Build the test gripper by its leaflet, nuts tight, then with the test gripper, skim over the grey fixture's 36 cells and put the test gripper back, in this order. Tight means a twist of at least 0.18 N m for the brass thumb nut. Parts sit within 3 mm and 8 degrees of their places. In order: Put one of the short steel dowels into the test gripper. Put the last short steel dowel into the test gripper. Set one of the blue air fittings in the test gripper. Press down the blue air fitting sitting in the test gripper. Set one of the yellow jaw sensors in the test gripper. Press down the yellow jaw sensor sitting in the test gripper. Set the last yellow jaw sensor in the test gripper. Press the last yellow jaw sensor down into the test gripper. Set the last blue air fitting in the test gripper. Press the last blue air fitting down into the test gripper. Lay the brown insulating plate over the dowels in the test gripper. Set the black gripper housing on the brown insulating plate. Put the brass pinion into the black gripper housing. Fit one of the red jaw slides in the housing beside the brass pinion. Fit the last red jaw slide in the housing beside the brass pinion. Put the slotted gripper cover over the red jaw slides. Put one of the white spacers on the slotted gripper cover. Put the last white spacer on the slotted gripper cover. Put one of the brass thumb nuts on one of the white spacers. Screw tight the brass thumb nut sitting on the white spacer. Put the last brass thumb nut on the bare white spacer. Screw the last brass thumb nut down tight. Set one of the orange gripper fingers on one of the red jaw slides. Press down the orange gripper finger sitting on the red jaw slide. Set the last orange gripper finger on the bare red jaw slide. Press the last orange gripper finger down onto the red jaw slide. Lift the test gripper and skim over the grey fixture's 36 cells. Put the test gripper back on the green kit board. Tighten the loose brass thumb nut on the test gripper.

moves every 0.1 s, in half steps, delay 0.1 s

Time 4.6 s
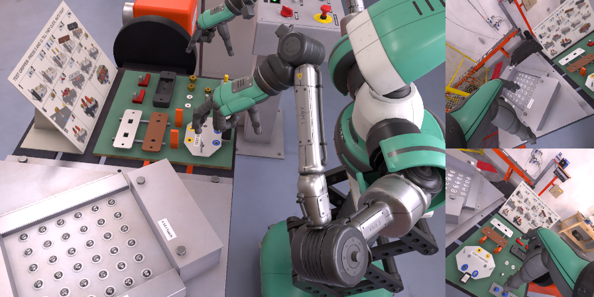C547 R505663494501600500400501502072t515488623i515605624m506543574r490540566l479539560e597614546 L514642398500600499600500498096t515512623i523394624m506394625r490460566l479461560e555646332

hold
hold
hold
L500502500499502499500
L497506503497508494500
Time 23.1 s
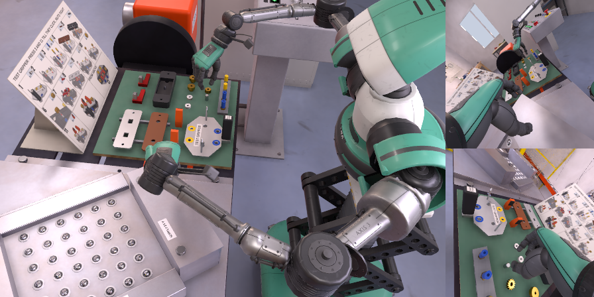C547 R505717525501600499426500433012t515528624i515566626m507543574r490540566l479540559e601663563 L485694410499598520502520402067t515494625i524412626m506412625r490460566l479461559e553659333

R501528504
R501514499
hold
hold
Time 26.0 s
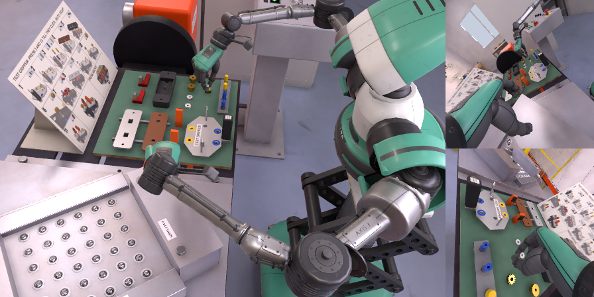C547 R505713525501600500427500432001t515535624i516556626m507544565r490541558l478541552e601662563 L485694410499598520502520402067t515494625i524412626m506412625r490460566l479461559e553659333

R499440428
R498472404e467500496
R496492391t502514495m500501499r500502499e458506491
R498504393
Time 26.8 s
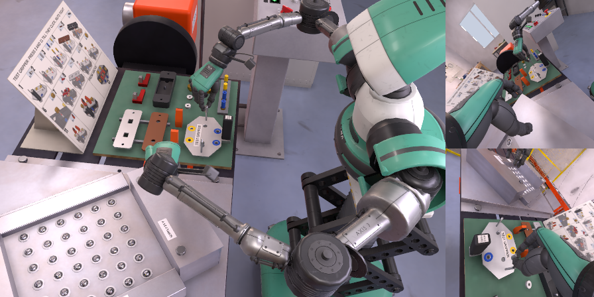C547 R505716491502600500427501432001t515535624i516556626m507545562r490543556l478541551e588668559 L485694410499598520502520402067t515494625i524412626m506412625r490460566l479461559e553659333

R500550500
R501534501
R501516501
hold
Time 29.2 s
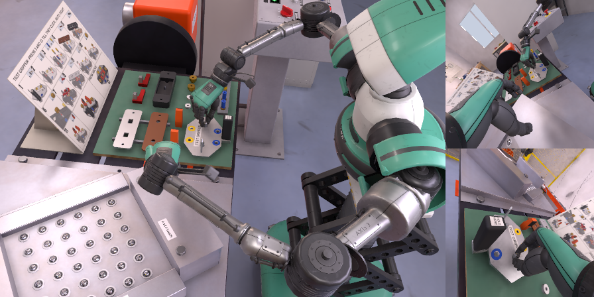C547 R504728491496600494427493432001t515535624i516556626m507545562r490543556l478541551e591670560 L485694410499598520502520402067t515494625i524412626m506412625r490460566l479461559e553659333

Ri500501500
R500498500t500499500i500502500
R500488500t500498500i500502500
R501472501t500501500i500499500
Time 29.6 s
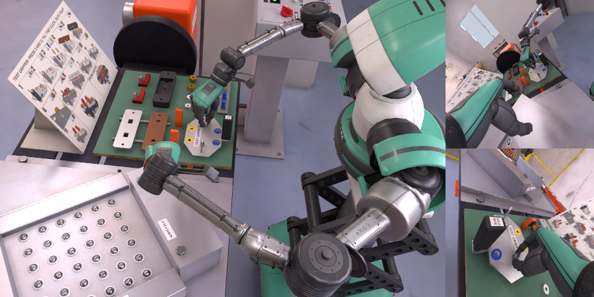C547 R504728491496600494427493432004t515533624i516558626m507545562r490543556l478541551e591670560 L485694410499598520502520402067t515494625i524412626m506412625r490460566l479461559e553659333

R501448501501502499500t500495500i499505500m500500501r500499501l500500501
R506430509503502497500t500493500i499509499m500499505r500498504l500499503
R517428534503502497500t500494500m500497506
R528440562503502497500m499499505r500498506l501498505
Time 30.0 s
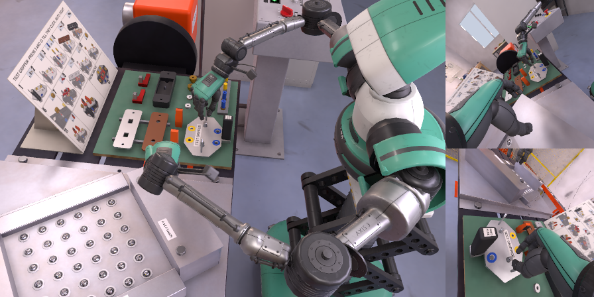C547 R505716493497600495426494433012t515528624i515564625m507544565r490542558l478541553e594666561 L485694410499598520502520402067t515494625i524412626m506412625r490460566l479461559e553659333

R539464582504502496500m500498504r500499504l500500503
R543488592m500499504l500500503
R542500596503500494500r500500502l500500502
R541506592m500500502r500500502
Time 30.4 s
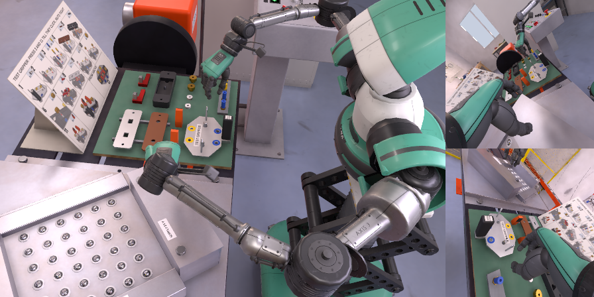C547 R513710511498600497425497434014t515526624i515568625m507542571r490540563l478540557e609658564 L485694410499598520502520402067t515494625i524412626m506412625r490460566l479461559e553659333

R534518574503502497500m500501502r500500502l501500502
R524532552503502497500r500500502
R511534526l501500501e508504500
R503528508501500499500m499501501l500499501
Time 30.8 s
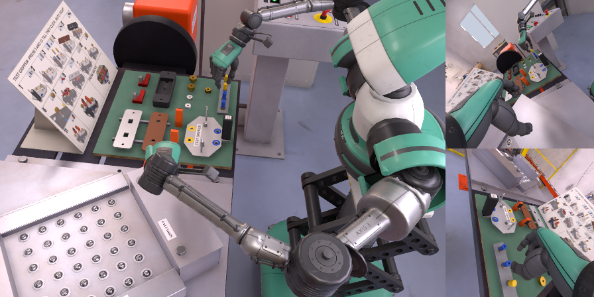C547 R520715525501600499425500434014t515526624i515568625m507543573r490540565l479540559e616655564 L485694410499598520502520402067t515494625i524412626m506412625r490460566l479461559e553659332

R500514500
R501504499
hold
hold
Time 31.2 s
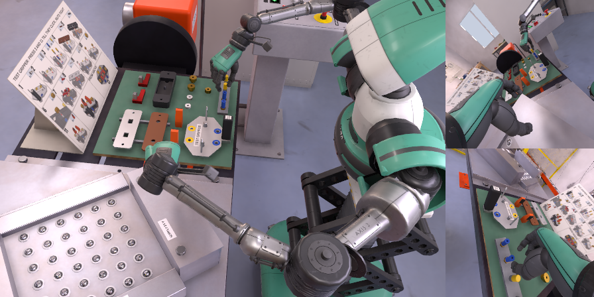C547 R520717525501600499425500434015t515526624i515568625m506543574r490540566l478539560e616656564 L485694410499598520502520402067t515494625i524412626m506412625r490460566l479461559e553659332

Rm500500501
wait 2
R500508500i500499500
R499518499500502500500
R499526499
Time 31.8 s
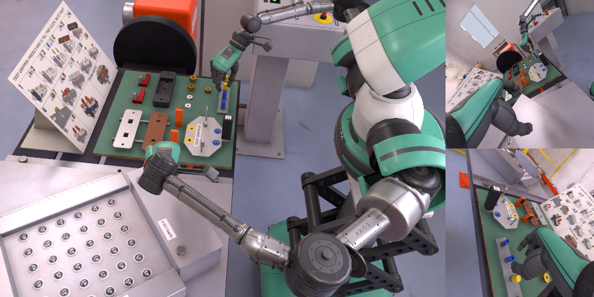C547 R520719525501600499425500434014t515526624i515568625m506543574r490540566l478539560e615656564 L485694410499598520502520402067t515494625i524412626m506412625r490460566l479461559e553659332

R500530500500504500500t500502500i500498500
R500524500t500504500i500496500
R500516500i500496500
R500508500t500504500i500495500
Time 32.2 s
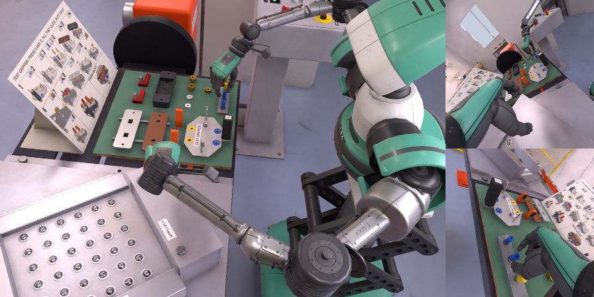C547 R519724525501600499423501436011t515528624i515565625m506543574r490540566l478539560e615657564 L485694410499598520502520402067t515494625i524412626m506412625r490460566l479461559e553659332

Rt500503500i500495500
Rt500503500i500495500
Rt500503500i501495500
Rt500503500i501495500
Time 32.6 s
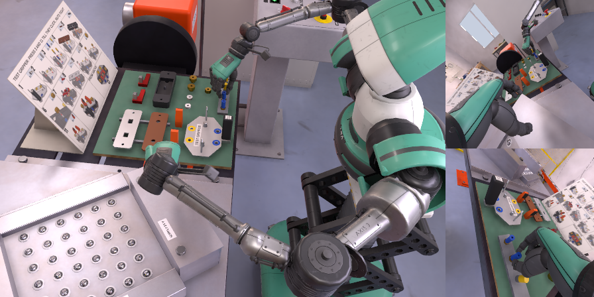C547 R519725525501600499423501436004t515532624i516560626m506543574r490540566l478539560e614657564 L485694410499598520502520402067t515494625i524412626m506412625r490460566l479461559e553659332

Rt500499500i500499500
Rt500505499i500494498m500500499r500500499l501500499
Rt501511497i501490496m500500497r500500497l501500497
Rt501515495i502487495
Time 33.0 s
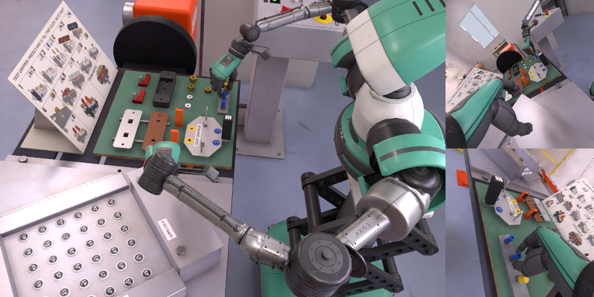C547 R519725525501600499423500436003t515532624i516557625m506543574r490540565l479539559e614657564 L485694410499598520502520402067t515494625i524412626m506412625r490460566l479461559e553659332

Rm500500497r500500497l501500497
R500498500t501515495i502487495m500500497r500500497l501500497
R500488500m500500497
R501474499m500500497r500500497l500500498
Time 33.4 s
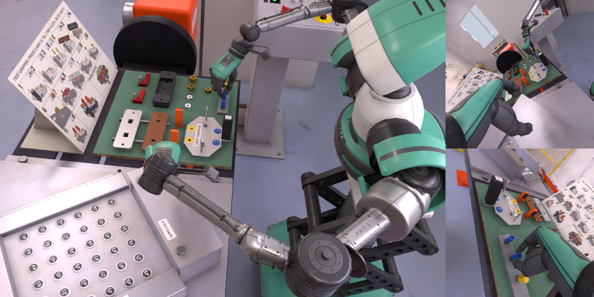C547 R519725525501600499423501436002t515533624i516557625m506544570r490540561l479539555e615657564 L485694410499598520502520402067t515494625i524412626m506412625r490460566l479461559e553659332

R500450492m500500497r500501497l500500498
R497436477
R493446445t502515495m500500497r500501498l500501498
R490468414501498499500
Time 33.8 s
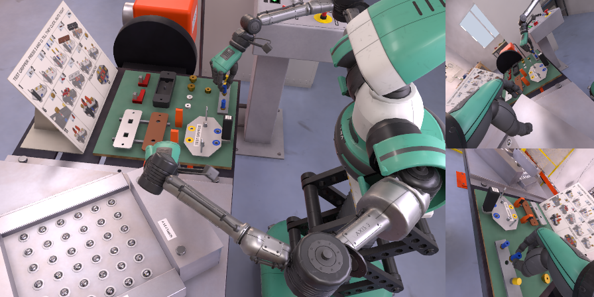C547 R519714522501600500423500436002t515533624i516557625m506544567r490541558l479539553e614656564 L485694410499598520502520402067t515494625i524412626m506412625r490460566l479461559e553659332

R486486398m500500497r499501498
R485496394500498500500
R485502394t502514496m500501498r499501499l500501499
R488510400
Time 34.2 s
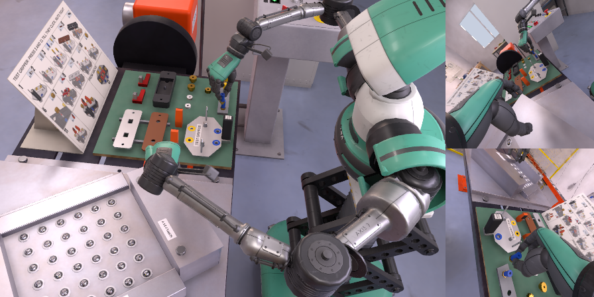C547 R516712500502600500424501435002t515533624i516557625m506544564r490541556l479540552e601662563 L485694410499598520502520402067t515494625i524412626m506412625r490460566l479461559e553659332

R490526425499498501500e446524488
R495540455r500501499l500501500
R499538482
R501530496
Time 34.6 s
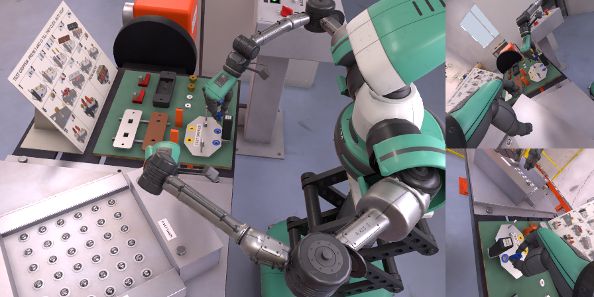C547 R515718486502600500425501434002t515533624i516557625m506545563r490542556l478541551e592667561 L485694410499598520502520402067t515494625i524412626m506412625r490460566l479461559e553659332

R500516500
hold
hold
hold
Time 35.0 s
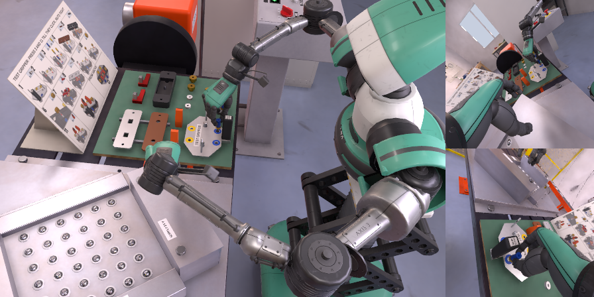C547 R515721486501600500425501434002t515533624i516557625m506545563r490543556l478542551e592667561 L485694410499598520502520402067t515494625i524412626m506412625r490460566l479461559e553659332

hold
R501502501499502501500
R501504501496506504500
R501504499494508506500
R501504499496506504500
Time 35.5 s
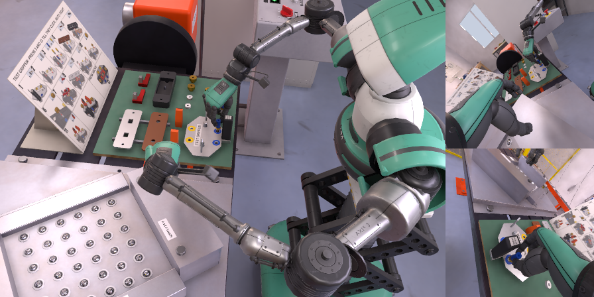C547 R515722486499600497422497437002t515533624i516557625m506545563r490543556l478542551e594667561 L485694410499598520502520402067t515494625i524412626m506412625r490460566l479461559e553659332

R500508500t503515495
R500510500500502503500
R500512500
R501510501500500500500
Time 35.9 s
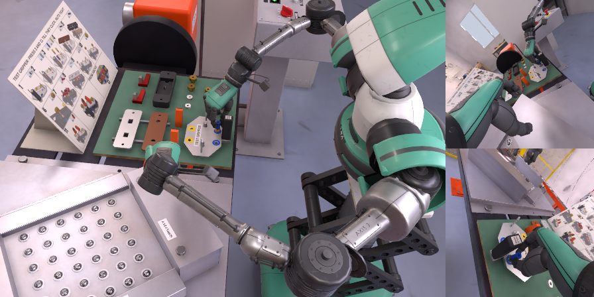C547 R515724486497600497421495438002t516533624i516557625m506545563r490543556l478542551e595667562 L485694410499598520502520402067t515494625i524412626m506412625r490460566l479461559e553659332

R500506500
hold
hold
hold
hold
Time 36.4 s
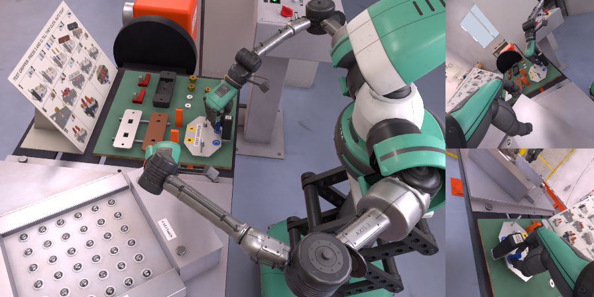C547 R515724486497600496422496438003t516533624i516557625m506545563r490543556l478542551e595667561 L485694410499598520502520402067t515494625i524412626m506412625r490460566l479461559e553659332

Rt501507498i501494498
Rt500501500i500499500
R500498500t500499500i500501500
Rt500499500i500502500
R500490500t500498500i500502500
R501480501501498499500t500498500i499503500
R506468506503496497500t500497500i499503500
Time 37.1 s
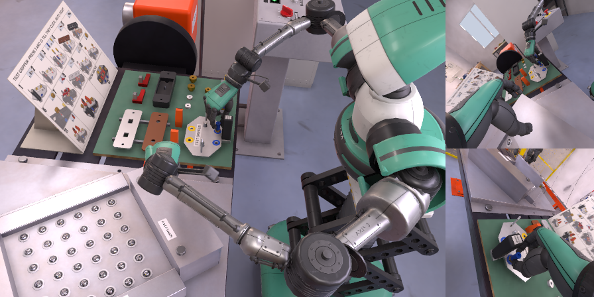C547 R515722486498600497422496438007t515530624i516560626m506545563r490543556l478542551e595667562 L485694410499598520502520402067t515494625i524412626m506412625r490460566l479461559e553659332

R511466509503496497500i499504500m500500502r500499502l500499501
R515486513503496497500t500499500m500501504r500497503l500500503
R514508514m500500505r500498506l501498505
R510520510501498496500i500501500m500497505r500499504l501499503
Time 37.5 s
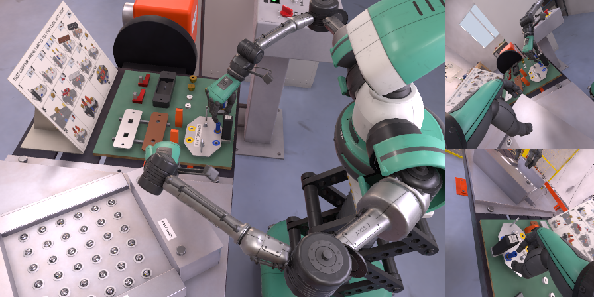C547 R517719488499600499424499436011t515528624i515564626m506545567r490540559l478541554e597665562 L485694410499598520502520402067t515494625i524412626m506412625r490460566l479461559e553659332

R504524504m500498505l501498505
R503530500503498497500m500500505r500500502l501499503
R503534503
R504534504m500500502r500500502l500500501
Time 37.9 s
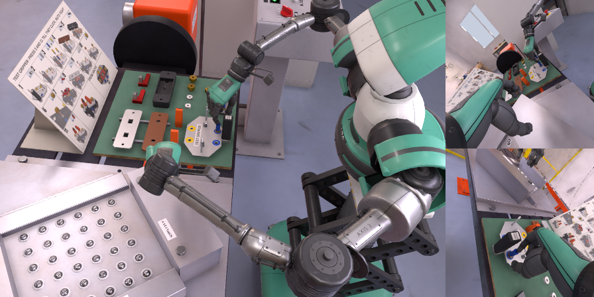C547 R517720488498600499424497435010t515528624i515563625m506544572r490540563l479539558e597665562 L485694409499598521502521402067t515494625i524412626m506412625r490460566l479461559e553659332

Ri500502501m500500501r500500502
R507532504503500492500r500500502
Ri500503502
Ri500503502
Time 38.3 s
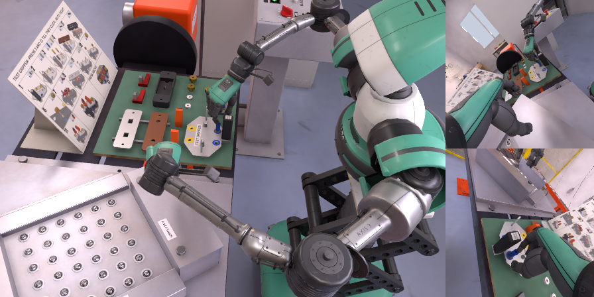C547 R517720488498600498424497435010t515528624i515563625m507543573r490540565l478539559e597665562 L485694410499598520502520402067t515494625i524412626m506412625r490460566l479461559e553659333

Ri500504502
R507530504
R507520504i500505502
R507506507504498493500t500498500i500508502
R506482520503496494500r500500501
R504462535503492497500i500506501m500500501l501500501
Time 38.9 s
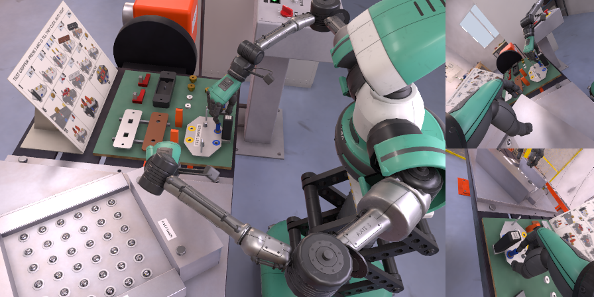C547 R518720489500600499425499434013t515528624i515568626m507544573r490540565l478539559e599664563 L485694410499598520502520402067t515494625i524412626m506412625r490460566l479461559e553659333

R504462566501484499500i500500499
R507478595501476499500i500497499
R508492608501470499500
R507498612499468499500
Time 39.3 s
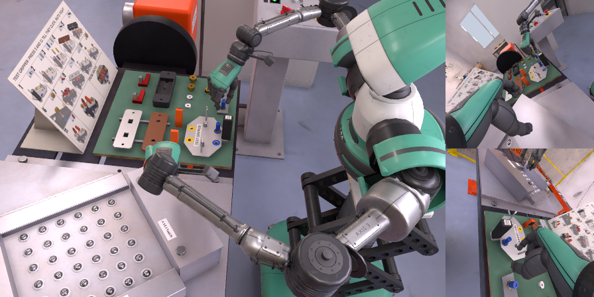C547 R519713505501600500434500424015t515527624i515569626m507544574r490540566l479539560e608659564 L485694410499598520502520402067t515494625i524412626m506412625r490460566l479461559e553659332

R507500612499468499500
R507502609501468499500
R507502609501468499500
R507502606500472500500
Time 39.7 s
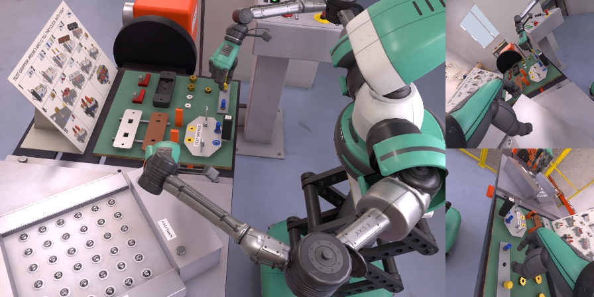C547 R520713529501600500454500411014t515527624i515568626m507544574r490540566l479539560e610658564 L485694410499598520502520402067t515494625i524412626m506412625r490460566l479461559e553659332

R507504592500478500500
R505510571501484499500
R503516542
R501520518
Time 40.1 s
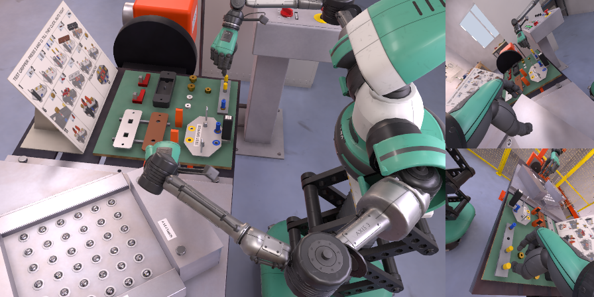C547 R521715547501600499467499405014t515526624i515568626m507544574r490540566l479539560e607660564 L485694410499598520502520402067t515494625i524412626m506412625r490460566l479461559e553659332

R501514507
hold
R500500500
hold
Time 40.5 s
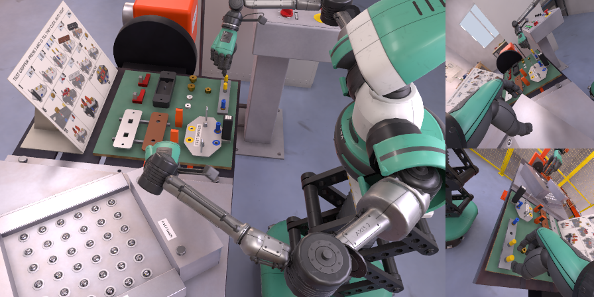C547 R521717548501600499467500405014t515526624i515568626m507544574r490540566l479539560e607660564 L485694410499598520502520402067t515494625i524412626m506412625r490460566l479461559e553659332

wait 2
R501508499
R500518497
R501526499
R501530499t500503500i500496500
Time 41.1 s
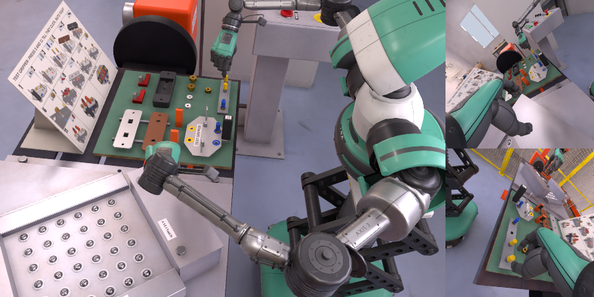C547 R521720548501600499467500405014t515526624i515568626m507544574r490540566l479539560e607660564 L485694410499598520502520402067t515494625i524412626m506412625r490460566l479461559e553659332

R501526499t500505500i500494500
R500518500i500494500
R500508500501500501500t500504500i500494500
Rt500504500i501494500
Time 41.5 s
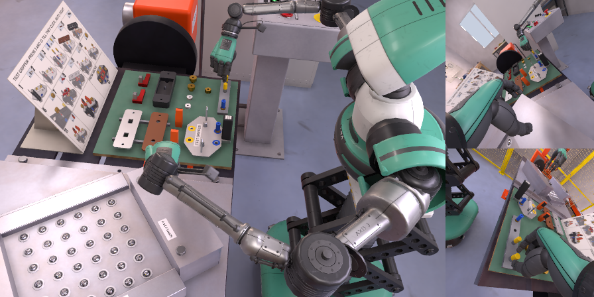C547 R521724548501600500467500406007t515531624i516562626m507544574r490540566l479539560e606661564 L485694410499598520502520402067t515494625i524412626m506412625r490460566l479461559e553659332

R501500499t500504500i501493500
Rt500502500i501493500
Rt500505499i500494498m500500499
Rt501511496i501490495m500500497r500500497l500500498
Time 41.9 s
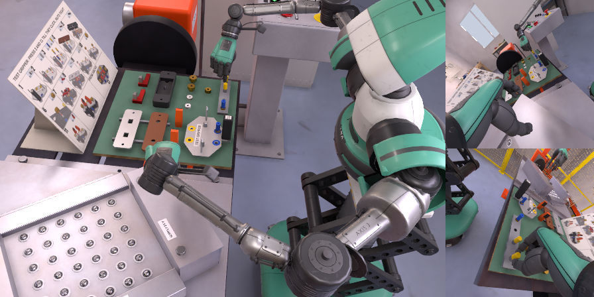C547 R521724548501600500467500405003t515532625i516557627m507544574r490540566l479539560e606661564 L485694410499598520502520402067t515494625i524412626m506412625r490460566l479461559e553659332

Rt502516494i503487493
Rm500500497r500500497l501500497
Rt501515495i502486495m500500497r500500497l501501497
Rt501514496i501485495m500500497r500500497
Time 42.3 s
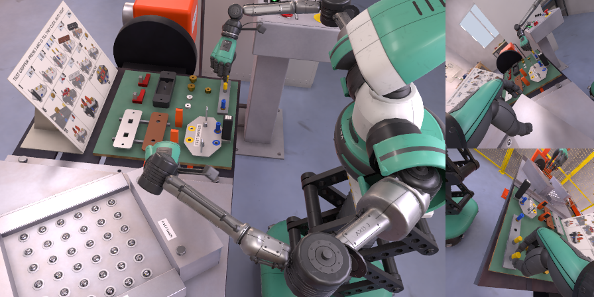C547 R521725548501600500467500405001t515534624i517557625m507544571r490540563l479539557e606661564 L485694410499598520502520402067t515494625i524412626m506412625r490460566l479461559e553659332

R500498500m500500497r500500497l500500498
R500486500t502514496m500500497r500500497l500500498
R499472499
R496450490m500500497r500501497l500501498
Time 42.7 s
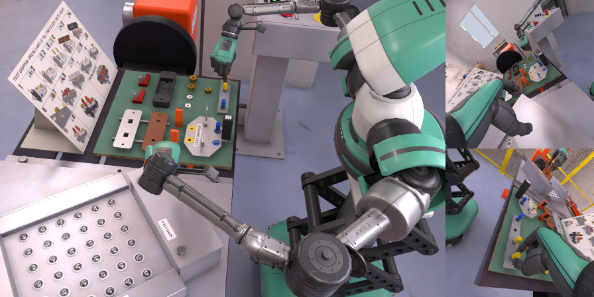C547 R521723548501600500467500405001t515534624i516557626m507544567r490540559l479540554e607660564 L485694410499598520502520402067t515494625i524412626m506412625r490460566l479461559e553659332

R489434474
R475446443m500500497l500501498
R461470415
R454488402m500501498r500501499l500501499e451514496
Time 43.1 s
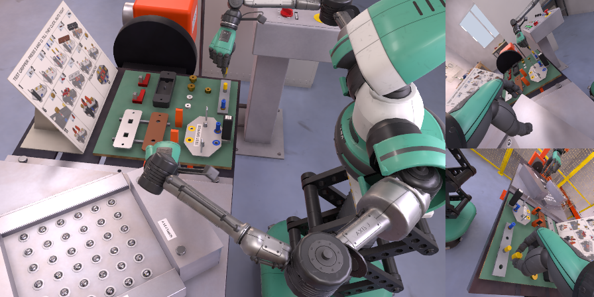C547 R517712539501600500467500405001t515534624i516557626m507544564r490541557l478541552e603661563 L485694410499598520502520402067t515494625i524412626m506412625r490460566l479461559e553659332

R454496399
R452496398
R455500398r499502499
R454500399
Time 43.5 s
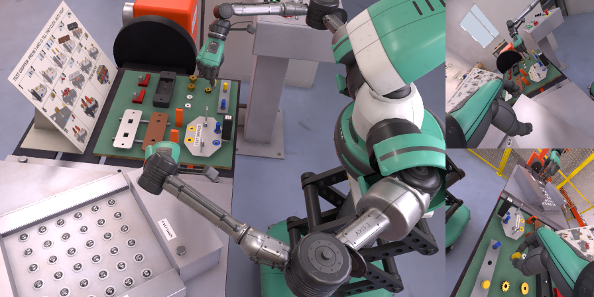C547 R507711517501600500468501405002t515534624i516557626m507545563r490541556l478542551e590665560 L485694410499598520502520402067t515494625i524412626m506412625r490460566l479461559e553659333

R454500399
R454502399499500501500
R457506405
R466526426
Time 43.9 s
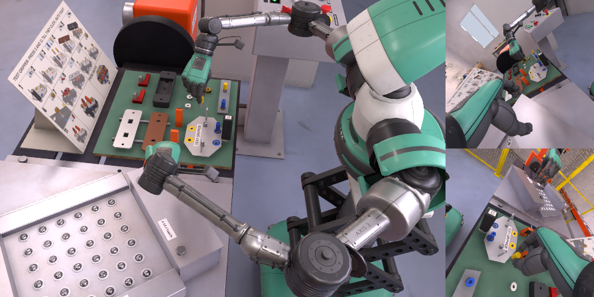C547 R498712496502600500468501405002t515534624i516557626m507545563r490543556l478542551e575670553 L485694410499598520502520402067t515494625i524412626m506412625r490460566l479461559e553659333

R479542453
R492542480e489508491
R499530496
R501514501
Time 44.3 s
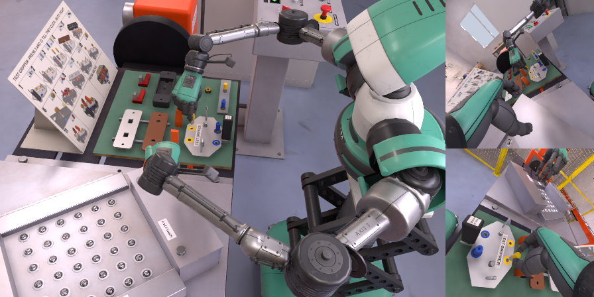C547 R494719487502600500468500405002t515534624i516557626m507545563r490543556l478542551e571672550 L485694410499598520502520402067t515494625i524412626m506412625r490460566l479461559e553659332

hold
R500500500
hold
hold
hold
